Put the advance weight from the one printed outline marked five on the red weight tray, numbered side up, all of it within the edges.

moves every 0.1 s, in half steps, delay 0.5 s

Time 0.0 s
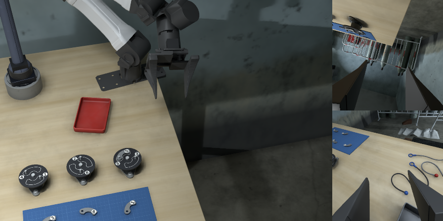C546 R351744438555548432434475429075 L505749499505546411599512512075

hold
L501498494503500499500
L501494485504500497500
L497492471509502496500
L491488457513500493500
L481486445517496493500
L473480434520488492481
L467478429521476495500
L463478427521464498500
L462482429520448501500
L461484432519436503500
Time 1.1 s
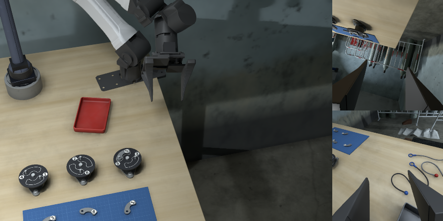C546 R351744438555548432434475429075 L501750496499551414599512506075

L460486434516424504500
L459488436514416503500
L460488434507408499500
L462494433502404496500
L468508441500406491500
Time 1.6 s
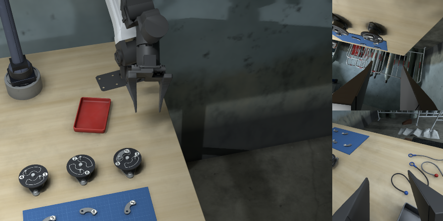C546 R351744438555548432434475429075 L489749485501563422599511510056

L480522451496410487500
L492528462494418481500
L504530475493430478500
L511524483490442479500
L514516489491456482500
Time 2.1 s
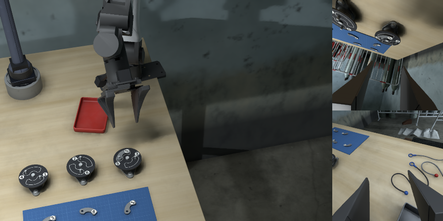C546 R351744438555548432434475429075 L477750474525570433590508542056

L515506492491468486500
L512498495492478489500
hold
hold
L504494493497494496500
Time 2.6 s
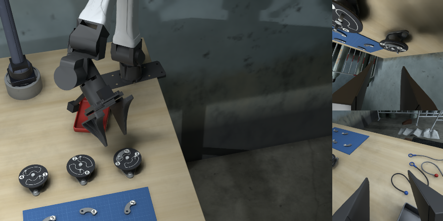C546 R351744438555548432434475429075 L474757469552567446572501570056

L506514496503498499500
L512534499509500500500
L515550497511502501500
L516560495512502504500
L516568499513504505500
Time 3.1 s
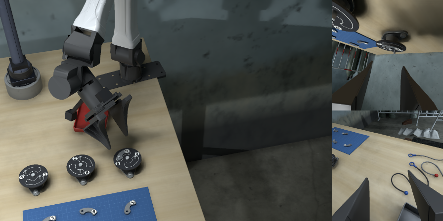C546 R351744438555548432434475429075 L475757469558563449566500575056

L512566499
L505552496
L499540493
hold
hold
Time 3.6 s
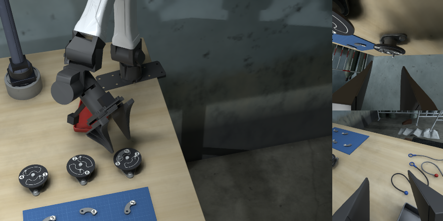C546 R351744438555548432434475429075 L478762469559565452565497576056

L497520496504502502500
hold
hold
L501518503504502502460
L501518503504502502460
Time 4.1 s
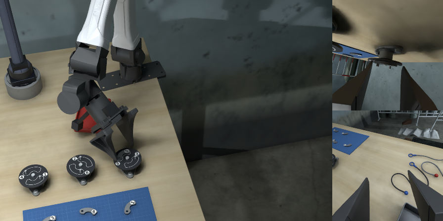C546 R351744438555548432434475429075 L478767468558567453566496575056

L502518505504502500460
L502518505506500501490
L500514504504500500490
L500490500502500501490
L497464496499502502500
L488440505498506504500
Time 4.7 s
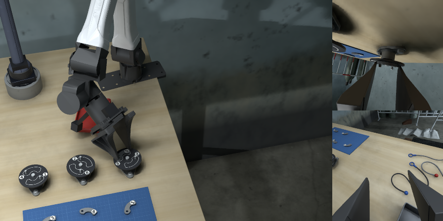C546 R351744438555548432434475429075 L478767468557566452566497575041

L477422519498512504500
L458420555501524503500
L443436594505538503500
L430466632513552502500
L431502660519560498500
L443536677523562494500
L450552672522560491500
L458558652517550493500
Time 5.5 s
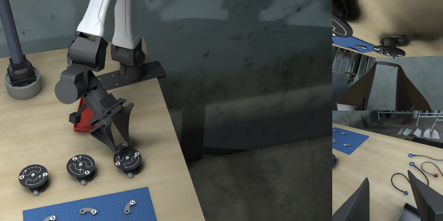C546 R351744438555548432434475429075 L475757470553566446571500571041

L465558626512538495500
L473560596506524496500
L482558570504514497500
L491550545
L496540525
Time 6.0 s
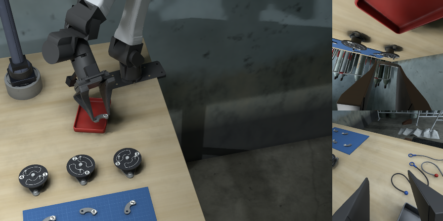C546 R351744438555548432434475429075 L462758494532568434591497541041

L499528511496494500500
hold
hold
hold
L501514498498496504500
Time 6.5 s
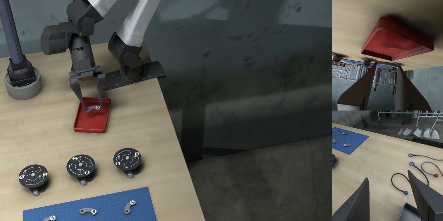C546 R351744438555548432434475429075 L456767507522571433596495527041

L501524503502494505500
L500530504
L498534508504496506500
L493532510
L491526509
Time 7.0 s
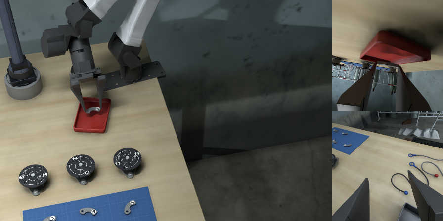C546 R351744438555548432434475429075 L456768508523571433596496529041

L492520507
hold
hold
hold
L497510505502500501515
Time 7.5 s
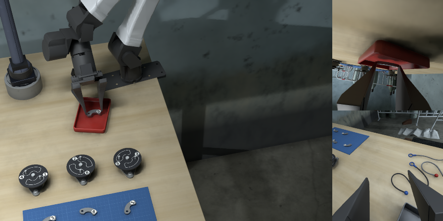C546 R351744438555548432434475429075 L456772509524572434595496530041

hold
hold
hold
L498504504501500503500
L496480498498498504500
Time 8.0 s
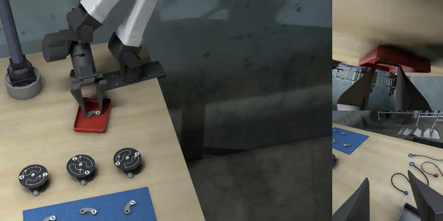C546 R351744438555548432434475429075 L456773509523572434595498531054

L495454493493498505500
L492424498
L489400508491498504500
L488392523494496499500
L497400541497496492500
L511420553500494487500
L520438553
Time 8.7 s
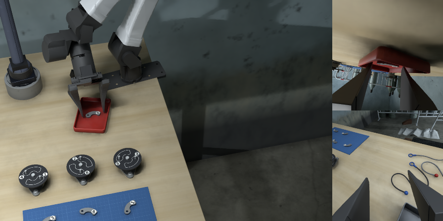C546 R351744438555548432434475429075 L456772509523572434595497531056

L523454543500490487500
L523466530499488488500
hold
L512482506
hold
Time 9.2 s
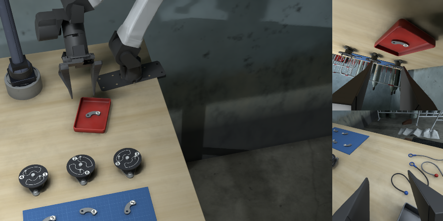C546 R351744438555548432434475429075 L450756512518570431596502527056

L501488498496496500500
hold
hold
L496490495
hold
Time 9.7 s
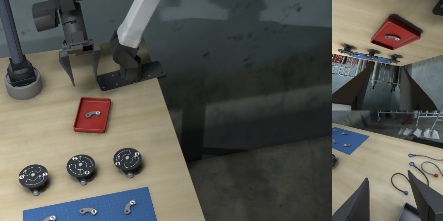C546 R351744438555548432434475429075 L453752518525570433595496531056

hold
hold
hold
hold
hold
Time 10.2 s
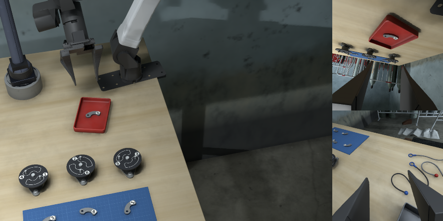C546 R351744438555548432434475429075 L454752518526570434595495532056

hold
hold
hold
hold
hold
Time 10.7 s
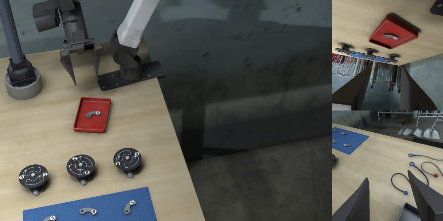C546 R351744438555548432434475429075 L454752518526570434595495532056

done
